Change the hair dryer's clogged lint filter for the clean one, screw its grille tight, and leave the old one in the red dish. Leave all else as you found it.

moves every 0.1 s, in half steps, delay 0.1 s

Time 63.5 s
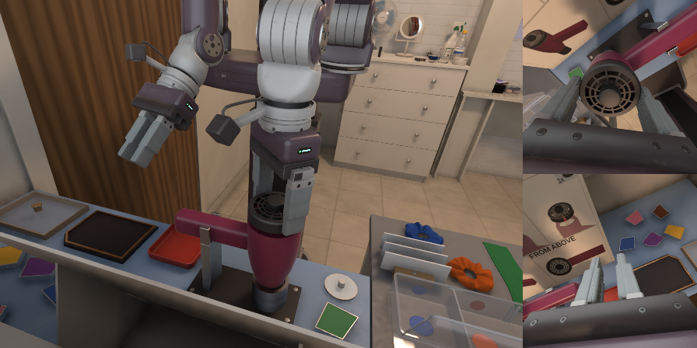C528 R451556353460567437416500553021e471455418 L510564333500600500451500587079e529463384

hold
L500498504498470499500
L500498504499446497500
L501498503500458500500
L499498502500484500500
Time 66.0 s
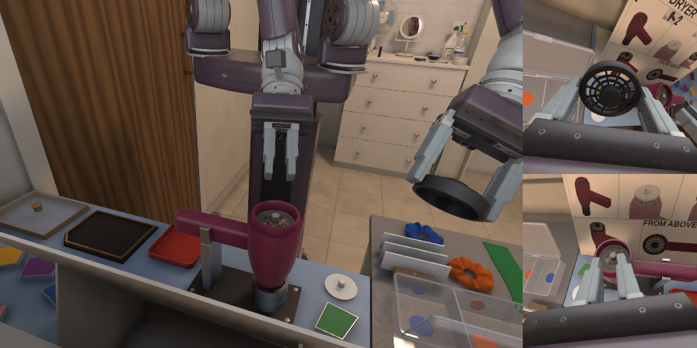C528 R510554341499562421400500501021e493460421 L561547320450571451414463534079e572457395

hold
hold
R499504497 L498498504
R498510490
R495518481
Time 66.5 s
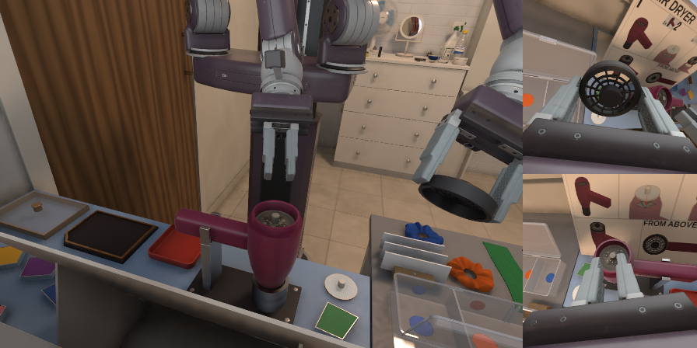C528 R510554341499562421400500501021e493461420 L561547320450571450413463534079e572457395

R494524473
R495528472
R496528474
R498524480
R498518484
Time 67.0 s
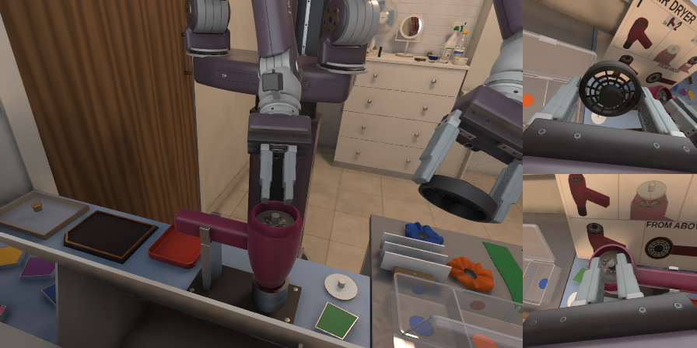C528 R509561333499562421400500501021e493469415 L561547320450571450413463534079e572457395

R500512491
R500506496501498498478
R498504499
R497500501500500500500
hold
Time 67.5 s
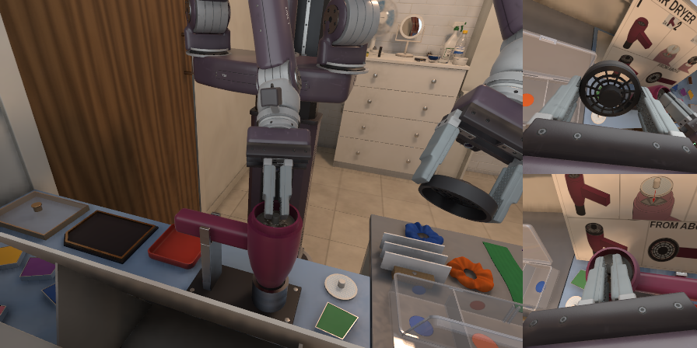C528 R509564331500562422400500500010e493472413 L561547320450571450413463534079e572457395

R499498502
R499492502
R499482502
R499468502
R498458505
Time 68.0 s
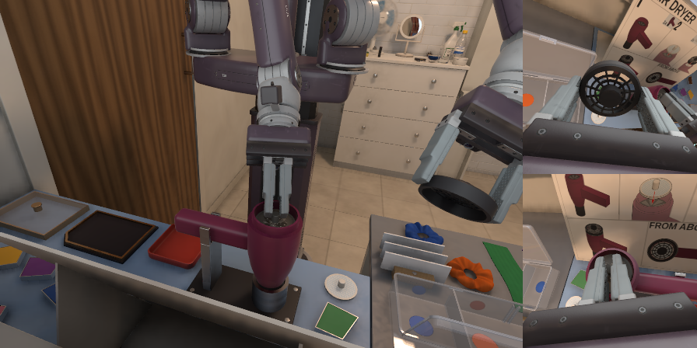C528 R509562331499562422400500501010e493469414 L561547320450571450413463534079e572457395

R488454517500504500500
R477458533500512500500
R456470561500522500500
R435482587503530499500
R422496599504536500500
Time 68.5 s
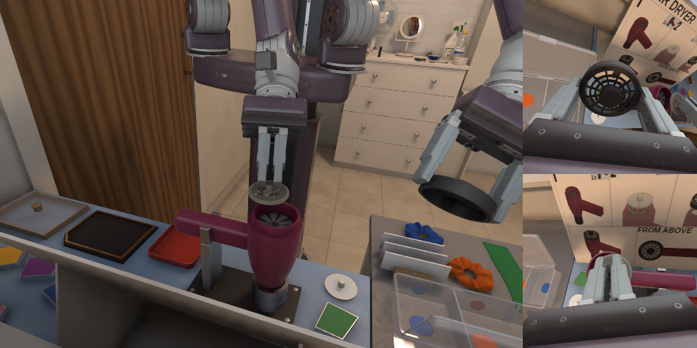C528 R503553340492562422401501511010e491458421 L561547320450571450413463534079e572457395

R416510597504538502500
R416540577504536502500
R418570553504534502500
R418594532502532501500e501568448
R419606519502530501500
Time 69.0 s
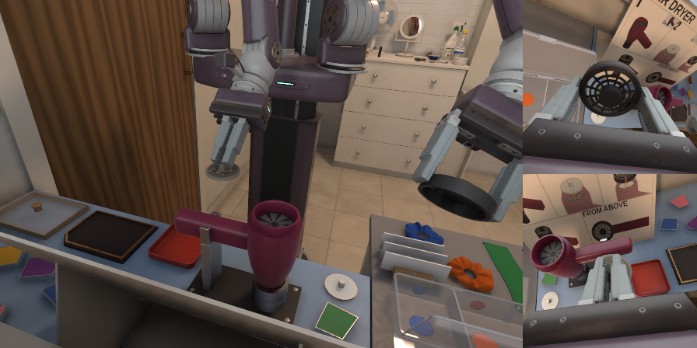C528 R483562359470565430408501540010e490462420 L561547320450571450413463534079e572457395

R421612516503526499500
R426610515503524499500
R441600516500520500500
R459586513500514500500
R479560508500508500500
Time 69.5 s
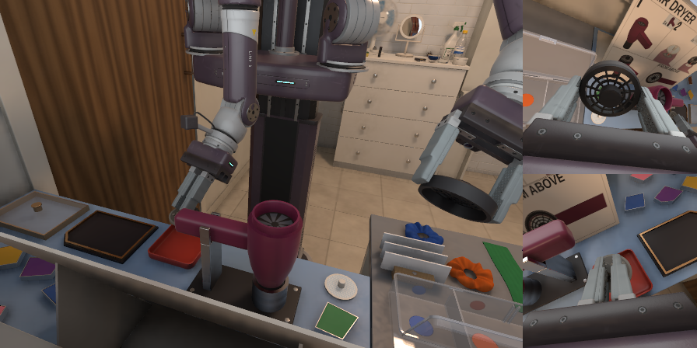C528 R465590361456566439419500559010e487486408 L561547320450571450413463534079e572457395

R491536505
R498516505
R498504504
hold
hold
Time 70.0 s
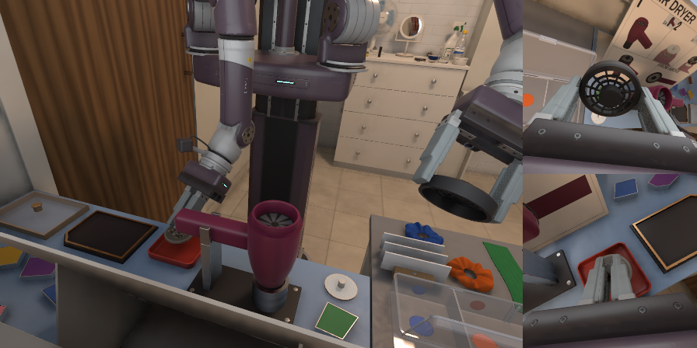C528 R463597362455566440420500560010e487491407 L561547320450571450413463534079e572457395

hold
R499500502
R500500500
hold
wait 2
R498504504
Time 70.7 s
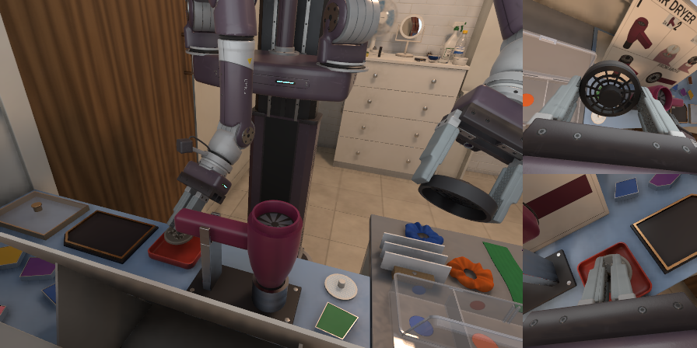C528 R464597361455566440420500560010e487491407 L561547320450571450413463534079e572457395

R498510504
R499520502
R499526502
R498526504
R499522502
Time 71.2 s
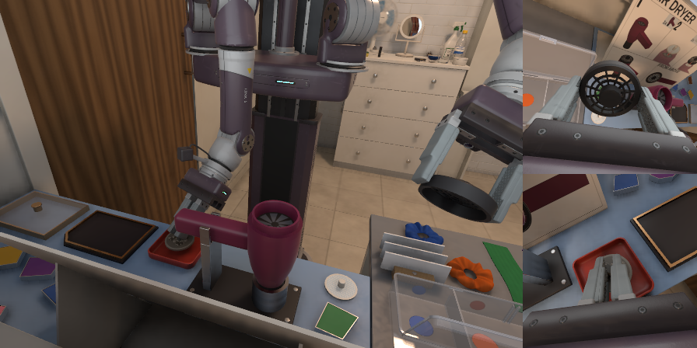C528 R463602361454566440420500560010e487496407 L561547320450571450413463534079e572457395

R499514502
R501506503500500500517
R500502504
hold
hold
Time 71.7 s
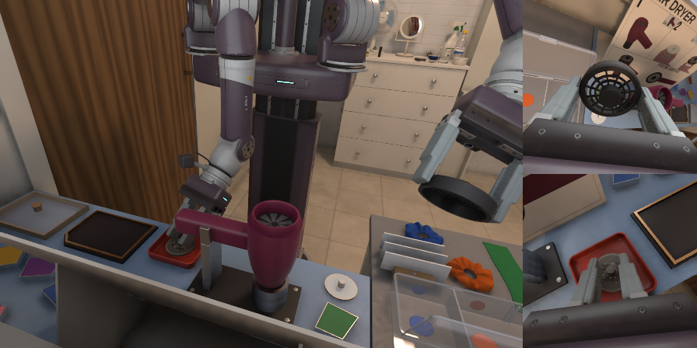C528 R464605362454566440420500560027e487499407 L561547320450571450413463534079e572457395

R497496501
R499488502
R501478503
R511466500498496499500
R526458496498490499500
R559462491498480499500
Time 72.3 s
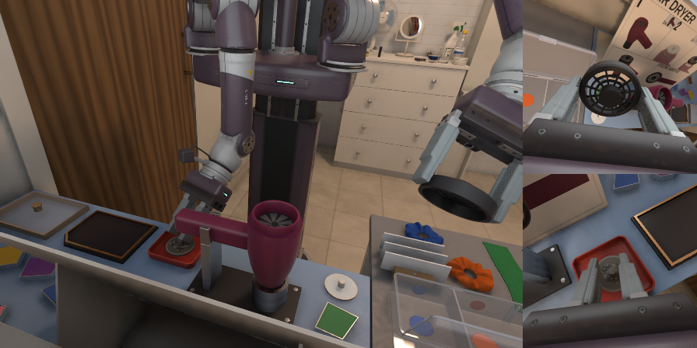C528 R465600361456566439419500559027e488493408 L561547320450571450413463534079e572457395

R589474487499470502500
R612484484497462501500
R624490480498458499500
R631492481498456499500
R631492481496454498500
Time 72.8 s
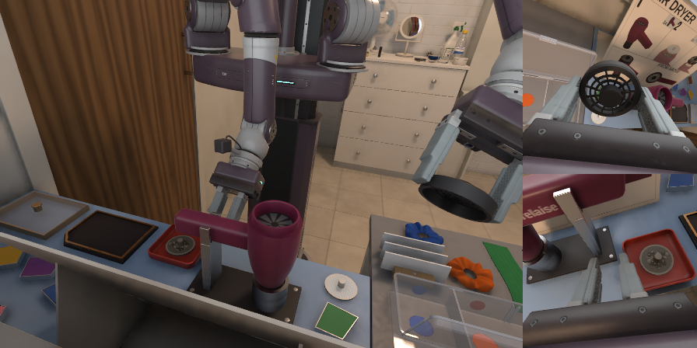C528 R491595357475565428405500532027e500490413 L561547320450571450413463534079e572457395

R632492483496454498500
R634494484498454499500
R634494484498454499500
R626492486496454498500
R605500489498462499500
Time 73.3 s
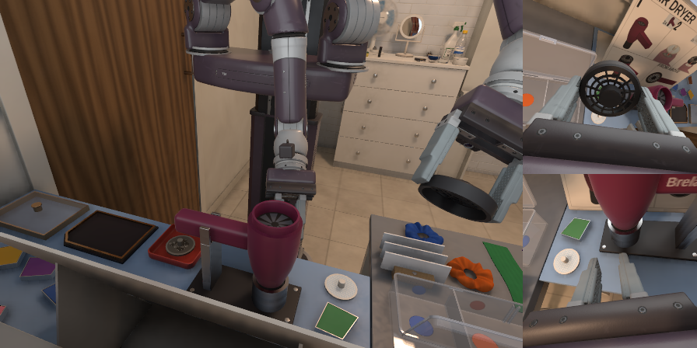C528 R526593352505563422400500493027e509493418 L561547320450571450413463534079e572457395

R579506493498472499500
R545510498499482497500
R520508500
R504504500
hold
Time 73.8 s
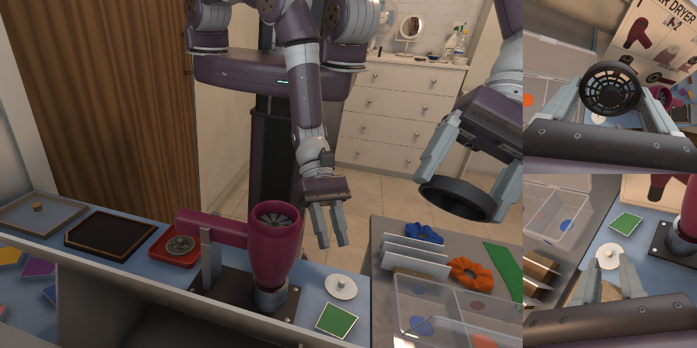C528 R540595351519562424403500476027e511497418 L561547320450571450413463534079e572457395

hold
hold
R502504496
R505510489
R508516477
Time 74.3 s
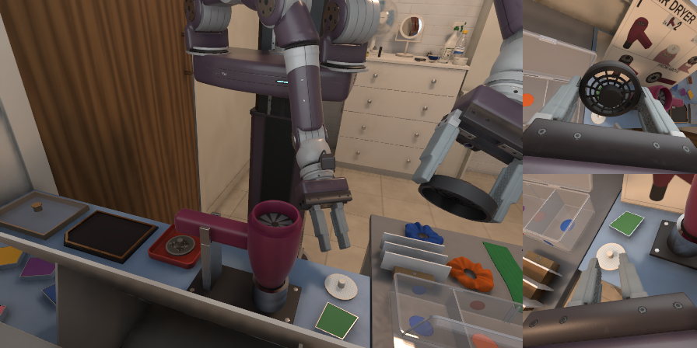C528 R541596349519562424403500476027e511499418 L561547320450571450413463534079e572457395

R509522469
R510526467
R508526471
R506524476
R504520482
